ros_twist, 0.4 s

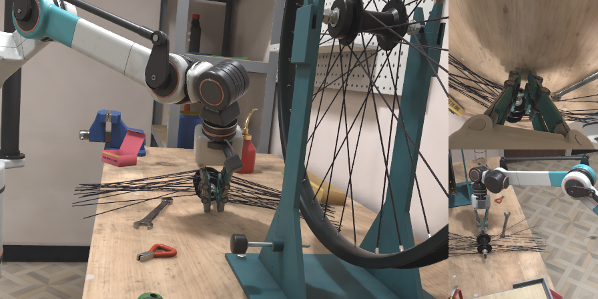R 801 112 32, -22 37 -90, -76 -64 -7, 14. Camera 1303 -673 275, -52 84 -15, 84 54 10

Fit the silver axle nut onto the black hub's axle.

twist: {linear: {x: 0.000, y: 0.001, z: 0.001}, angular: {x: -0.11, y: 0.12, z: -0.01}}
gripper: {position: 0.000}
